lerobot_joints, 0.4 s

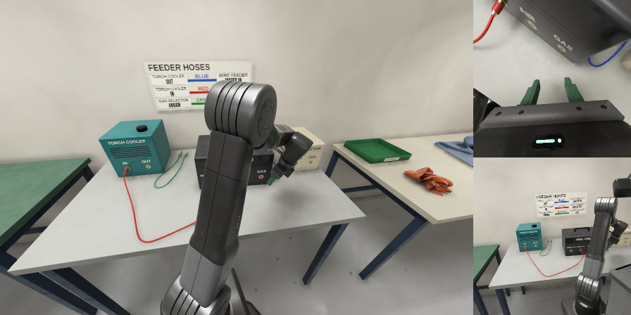R joints 56 31 79 22 68 -90, 359 -409 108, 31 15 -94, 44 -90 0, 50. Torso joints 399. Base. Camera -88 -36 600, 77 -32 -55, -39 -92 0
{"j1.pos": 55.7, "j2.pos": 31.5, "j3.pos": 78.7, "j4.pos": 21.8, "j5.pos": 68.2, "j6.pos": -89.6, "grip.pos": 45, "t1.pos": 398.5, "forward.pos": 0.0, "left.pos": 0.0, "turn_left.pos": 0.0}

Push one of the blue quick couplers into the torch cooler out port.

{"j1.pos": 56.4, "j2.pos": 44.0, "j3.pos": 61.5, "j4.pos": 19.0, "j5.pos": 78.3, "j6.pos": -104.3, "grip.pos": 45, "t1.pos": 398.5, "forward.pos": -0.1, "left.pos": 0.0, "turn_left.pos": 0.0}
